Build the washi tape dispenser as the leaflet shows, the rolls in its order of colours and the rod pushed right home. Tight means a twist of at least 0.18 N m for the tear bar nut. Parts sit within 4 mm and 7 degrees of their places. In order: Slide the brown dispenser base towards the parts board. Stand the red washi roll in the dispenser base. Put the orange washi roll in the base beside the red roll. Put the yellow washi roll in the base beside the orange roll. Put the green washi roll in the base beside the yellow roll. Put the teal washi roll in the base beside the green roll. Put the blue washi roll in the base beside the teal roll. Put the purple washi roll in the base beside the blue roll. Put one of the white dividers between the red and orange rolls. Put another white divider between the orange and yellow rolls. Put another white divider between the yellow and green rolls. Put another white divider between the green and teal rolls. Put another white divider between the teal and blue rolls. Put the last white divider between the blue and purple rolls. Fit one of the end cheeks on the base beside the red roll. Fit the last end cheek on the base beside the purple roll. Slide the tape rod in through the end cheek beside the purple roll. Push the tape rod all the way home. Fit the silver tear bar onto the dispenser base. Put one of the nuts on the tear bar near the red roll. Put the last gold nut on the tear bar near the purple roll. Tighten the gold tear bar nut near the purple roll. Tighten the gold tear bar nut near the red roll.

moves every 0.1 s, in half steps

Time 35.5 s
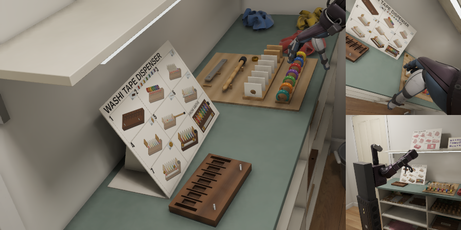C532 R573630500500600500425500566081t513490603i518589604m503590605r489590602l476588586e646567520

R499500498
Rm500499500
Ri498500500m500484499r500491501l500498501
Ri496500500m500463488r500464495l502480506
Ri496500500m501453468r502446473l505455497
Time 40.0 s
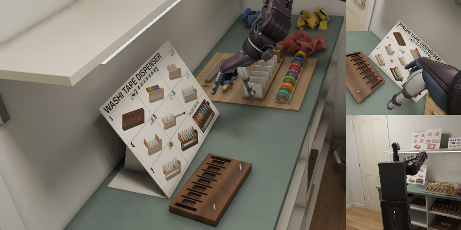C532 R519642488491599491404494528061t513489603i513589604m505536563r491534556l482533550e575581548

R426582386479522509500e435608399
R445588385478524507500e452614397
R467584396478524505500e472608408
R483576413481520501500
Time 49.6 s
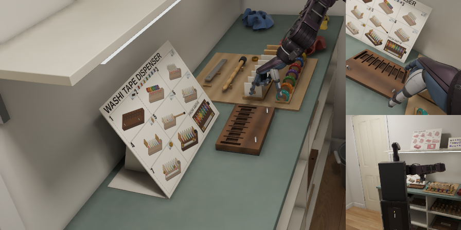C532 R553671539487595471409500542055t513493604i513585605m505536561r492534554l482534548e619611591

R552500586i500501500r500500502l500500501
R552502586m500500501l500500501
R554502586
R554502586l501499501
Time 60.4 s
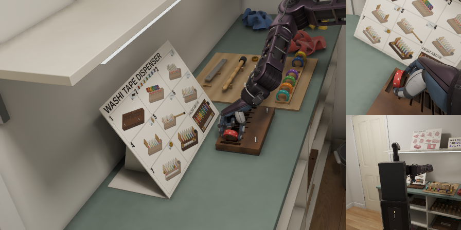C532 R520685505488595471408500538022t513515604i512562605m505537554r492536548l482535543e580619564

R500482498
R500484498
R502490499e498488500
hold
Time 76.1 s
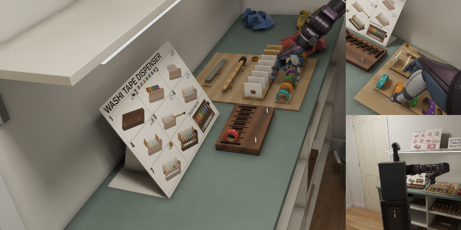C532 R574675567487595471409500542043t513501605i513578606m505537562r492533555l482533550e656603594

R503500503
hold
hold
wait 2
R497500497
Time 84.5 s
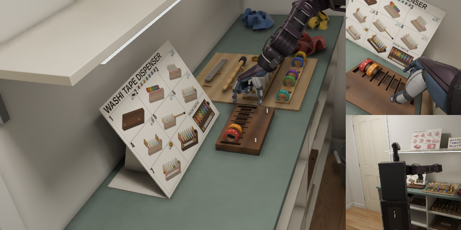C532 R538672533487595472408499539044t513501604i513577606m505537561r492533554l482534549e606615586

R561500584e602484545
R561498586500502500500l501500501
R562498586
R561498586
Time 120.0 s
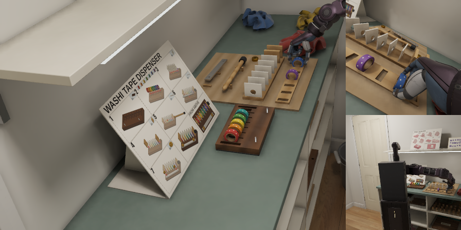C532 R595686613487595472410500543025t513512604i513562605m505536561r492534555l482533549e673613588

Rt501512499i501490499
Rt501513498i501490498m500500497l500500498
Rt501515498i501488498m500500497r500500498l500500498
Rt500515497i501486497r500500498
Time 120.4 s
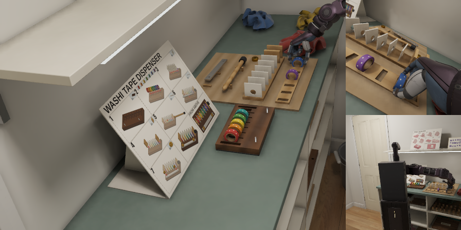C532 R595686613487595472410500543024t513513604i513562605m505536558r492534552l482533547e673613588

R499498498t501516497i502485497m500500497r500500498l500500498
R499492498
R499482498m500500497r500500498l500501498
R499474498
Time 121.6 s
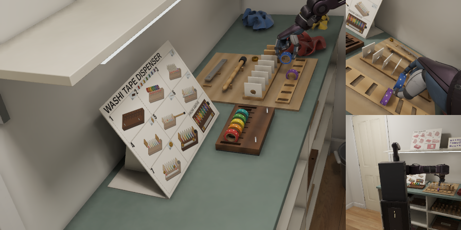C532 R578670592491597478409501541024t513514604i513562605m505537553r491535547l482535543e669605590

R430494412507500498500
R430494412507500498500
R428494411507498498500
R428494411507498498500
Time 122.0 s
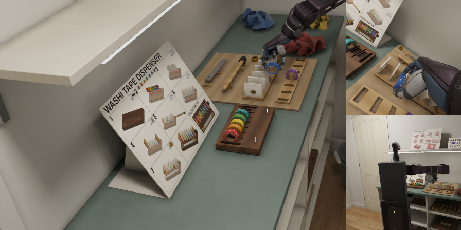C532 R563669573493598483408500540024t513514604i513562605m505537553r491536547l482535543e652608594

R429496414509500498500
R429494414509500498500
R430494410507498496500
R432494412507498496500e380506475
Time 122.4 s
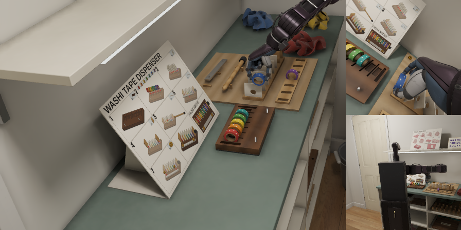C532 R548668555495599489408500540024t513514604i513562605m505537553r491536547l482535543e627612594

R432498412509498496500e378504462
R433508415511498497500e384508454
R446538430e411524454
R461562451e440532462
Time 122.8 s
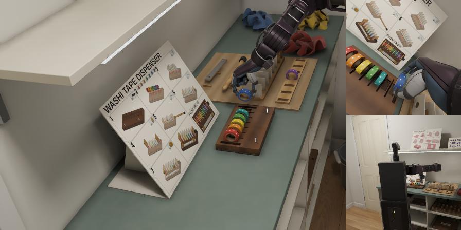C532 R534673539498600494408500539024t513514604i513562605m505537553r491536547l482535543e603614584

R482560473
R496542491500500500500
R503524497
hold
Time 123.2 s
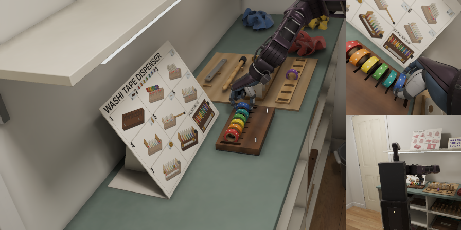C532 R533681537498600494408500539024t513514604i513562605m505537553r491536547l482535543e598619581

hold
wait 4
R502498500
hold
R502498499
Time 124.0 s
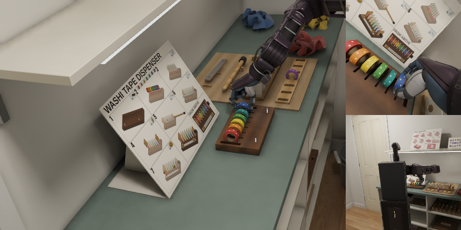C532 R533681537498600494408500539024t513514604i513562605m505537553r491536547l482535543e599619581

hold
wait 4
R503498497495500505500
R503498497490502508500
R503502497490502506500
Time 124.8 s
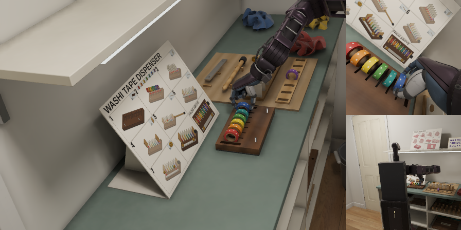C532 R533681537495599491408499540024t513514604i513562605m505537553r491536547l482535543e600620582

R500506494t502515498r500501500
R498506493498500501500
R500506494495500503500
R502506500486500507500
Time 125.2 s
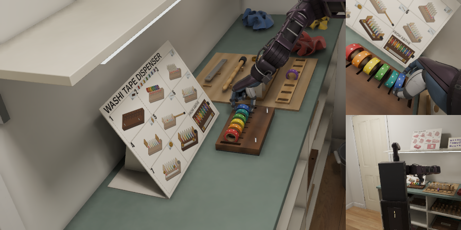C532 R533682536493599487408499540024t514513605i513562605m505537553r491536547l482535543e601621582

R505508505477500511500
R506508510472500511500
R506508510475498510500
R503504505486500507500
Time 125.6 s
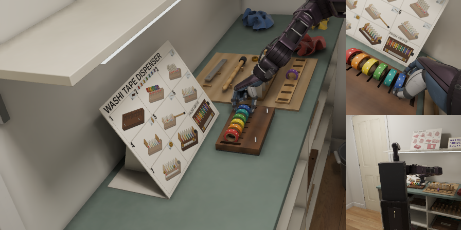C532 R534684538486594469408499539024t514513605i513562605m505537553r491536547l482535543e609623586

hold
R501500496
hold
Rt501512498i501489498
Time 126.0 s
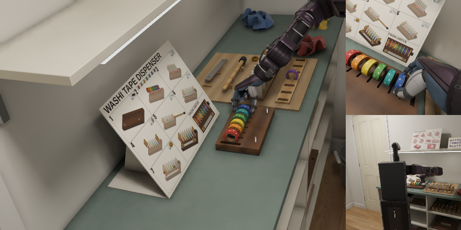C532 R534684538485593467408499540024t514513605i513562605m505537553r491536547l482535543e610623587

Rt500504500i500496500
R501498496t500499500i500501500
Rt500497500i500503500
R500496498t500495500i500504500
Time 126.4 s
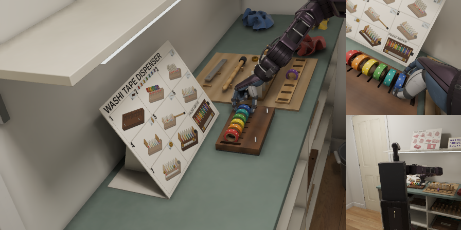C532 R534684537485593467408499540027t514512605i513565605m505537553r491536547l482535543e610623587

R500484500t500487500i500514500m500499504r500498502l501498502
R505470503t499490500i500512500m500499506r500499502l500499502
R520454518t499494500m500499506r500498505l500499505
R537444534m500500505l500499504
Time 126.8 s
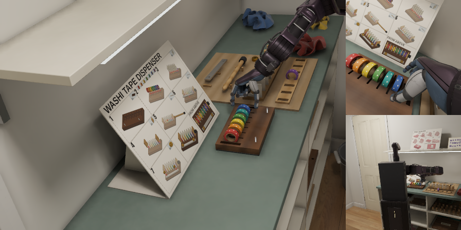C532 R535678539485593468408499540043t513501605i513577606m505536559r492535550l482534546e613620588

R554458553502500499500l500500503
R566480564t500501500m500501502r500500502
R571494570l500500501
R570498572502500499500m500500501r500500502
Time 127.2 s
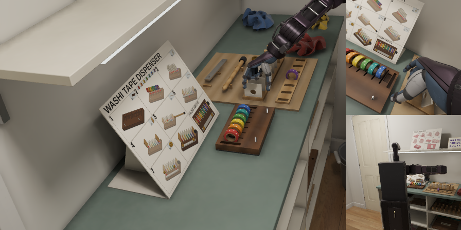C532 R549672553485594469408499540043t513501605i513577606m505537562r492534553l482533549e631614594

R571500570502502499500
R570500572r500500502l501500501
R571500570500500498500
R570498572502500499500
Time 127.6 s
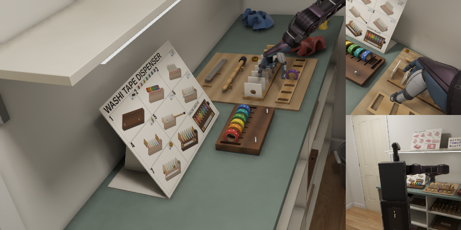C532 R564672569486594470409499541043t513502605i513577606m505536562r492534555l482533550e652608594

R568498571502502499500e578478485
R568500571e575478480
R566502566502500499500
R559504561
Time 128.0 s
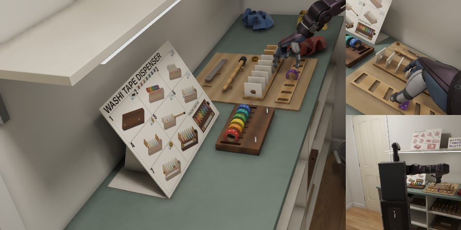C532 R579672585486595471409499542043t513502605i513577606m505536562r492534556l482533550e667602590

R538514539
R516522517
R503518505500502498500
hold
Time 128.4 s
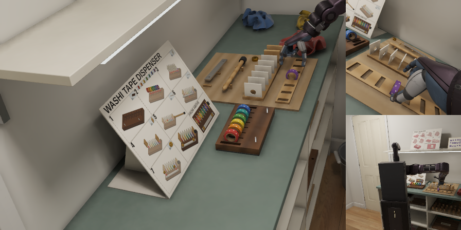C532 R585676591486595471409499542043t513502605i513577606m505536562r492534556l482533550e669600589

R499500496
hold
hold
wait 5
R497502497
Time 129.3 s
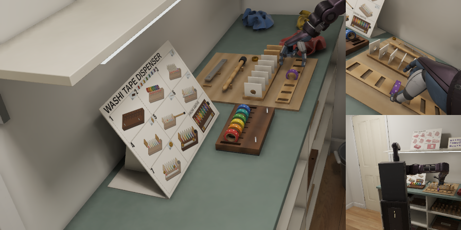C532 R585676590486595472409500542043t513502605i513577606m505536562r492534556l482533550e669600589

hold
hold
hold
R499510496t500510500i500489500
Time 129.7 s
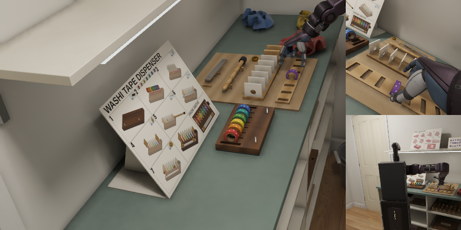C532 R585676590486595472409500542043t513502605i513577606m505536562r492534556l482533550e669600590

R499520496
R497534495t500510500i500489500
R499544498t500508500i500496500
R499540498500502500500t500507500i500495500
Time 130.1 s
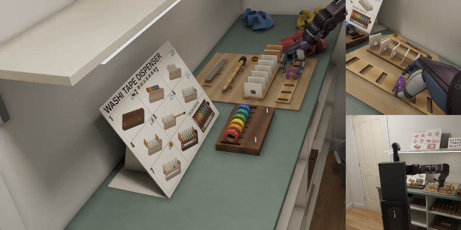C532 R584684590486595472409500542025t513514605i513565606m505536562r492534556l482533550e666603591

R499528498t500499500
Rt500504499i500492499m500500499r500500499l500500499
R499506498t500507498i501490498m500500497r500500497l500500498
Rt500512498i501488498
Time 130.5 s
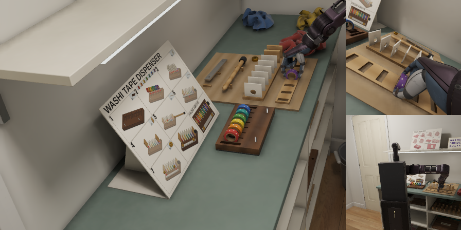C532 R584687590486595472410500543025t513512604i513562605m505536560r492534554l482533549e665605591

Rt500513498i501487498m500500497l500500498
Rt500514498i501487497m500500497r500500498l501500498
R500500498t501515498i502485497r500500498
R500496498t501516497i502484496m500500497r500500498l500500498
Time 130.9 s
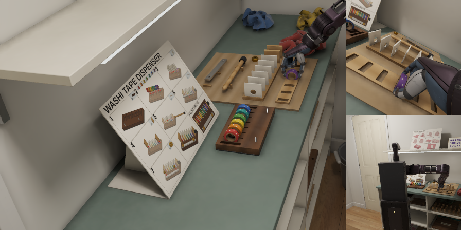C532 R584686590486595472410500543024t513513604i513562605m505537557r492534551l483533547e665605591

R499492498
R499482498m500500497r500500498l500500498
R499474498
R497468495
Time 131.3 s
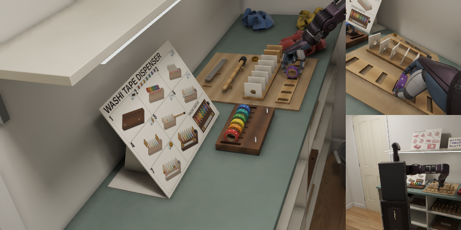C532 R584682590486595472410500543024t513513604i513562605m505537554r492534549l482533545e666603591

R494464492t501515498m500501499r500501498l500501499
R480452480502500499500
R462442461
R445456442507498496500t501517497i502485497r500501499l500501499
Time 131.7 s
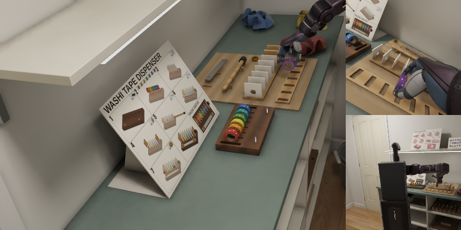C532 R579672585487595473410500543024t513513604i513561605m505537553r492535548l482534544e668602590

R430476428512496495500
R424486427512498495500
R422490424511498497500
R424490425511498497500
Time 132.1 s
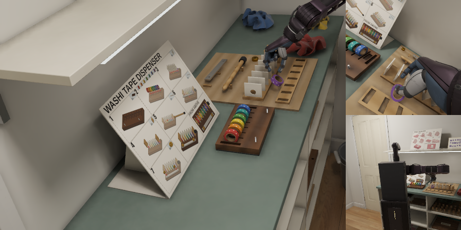C532 R563669569491598482409500541007t513525603i514550603m505537553r492535547l482535543e651608594

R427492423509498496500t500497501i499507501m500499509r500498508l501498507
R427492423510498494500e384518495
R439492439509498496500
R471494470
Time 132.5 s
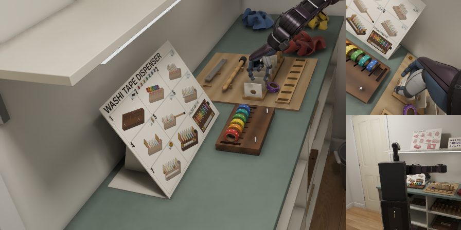C532 R549667556495599488408500540018t513518604i513561605m505536562r492533555l482533550e628612594

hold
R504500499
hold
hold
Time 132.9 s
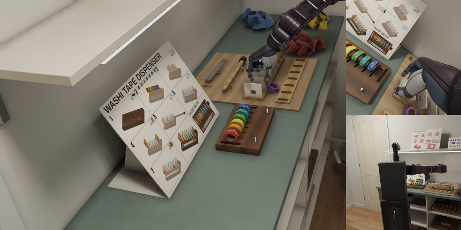C532 R549668556494599488408500540019t513517604i513561605m505536562r492533555l482533550e626612593

hold
B498495500
B495484500
B491471500
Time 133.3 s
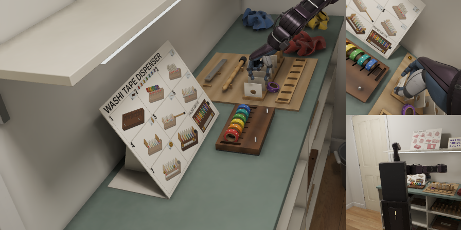C532 R551667559495599488408500540019t513517604i513561605m505536562r492533555l482533550e628612596

B487460500
B485453500
B485451500
B486454500
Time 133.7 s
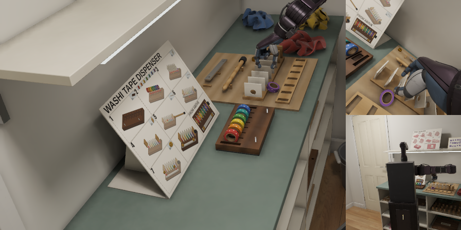C532 R560668579494599488408500540019t513517604i513561605m505536562r492533555l482533550e636612614

B488462500
B491473500
B495487499
hold
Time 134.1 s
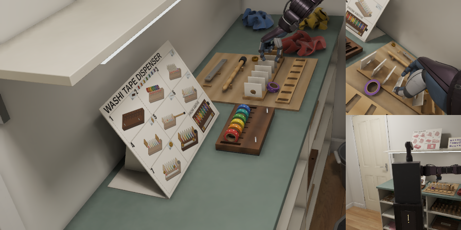C532 R565668589494599488408500540019t513517604i513561605m505536562r492533555l482533550e641613626

hold
hold
hold
hold
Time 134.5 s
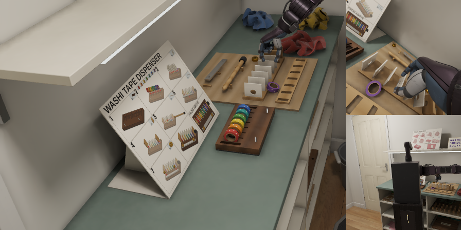C532 R565668588494599488408500540019t513517604i513561605m505536562r492533555l482533550e642612626

hold
hold
R500500494506494501500t500498500i500503500
R500500492511488505500t500486500i500515500
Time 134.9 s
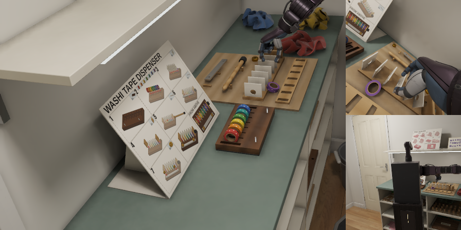C532 R565668588494599490407498537021t513516605i513563605m505536562r492533555l482533550e642613626

R503502488521478507500i500514500
R504504485530468510500
R503504480534464513500
R504506478536462513500
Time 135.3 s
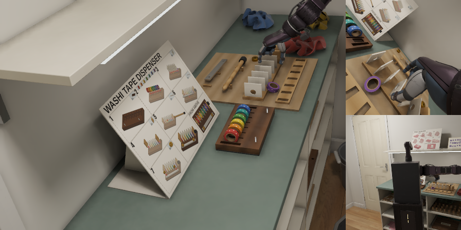C532 R565668585486598510402484513040t513504605i513575605m505536562r492533555l482533550e641614626

R503506480538460514500t500499500
R503506480536462513500
R505506481536462513500
R504506483536462511500
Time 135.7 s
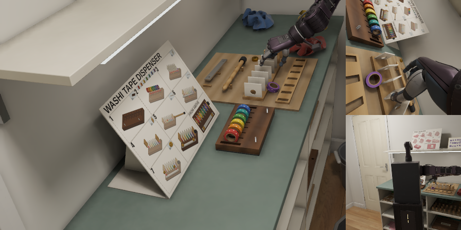C532 R565670582470591530405476478041t513503605i513575605m505536562r492533555l482533550e641616625

R504506483536462511500
R504508485536462513500
R503510486536462513500
R505508487536462513500
